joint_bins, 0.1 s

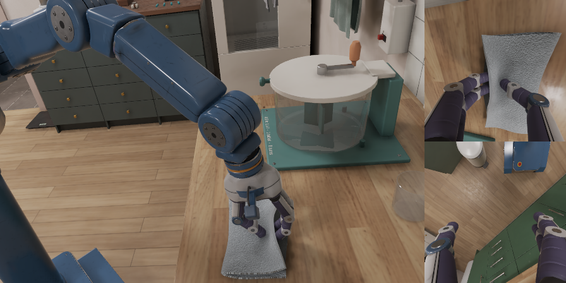R joints 160 29 95 -30 -64 -88, 522 -384 203, 1 0 -100, -1 100 0, 126, tips 0 -75 146, 12 74 147, -12 74 147. L joints 113 13 51 -14 -51 35, 719 383 32, 16 14 -98, -75 -63 -21, 14, tips 0 17 145, 12 -15 146, -12 -14 146. Torso joints 749. Camera 1020 58 527, -66 50 -55, 66 74 -13

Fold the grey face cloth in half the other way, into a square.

128 128 128 128 128 128 255 128 128 128 128 128 128 128 128 128 128 128 126 128 125 127 53 128 129 128 128 127 128 128 127 128 128
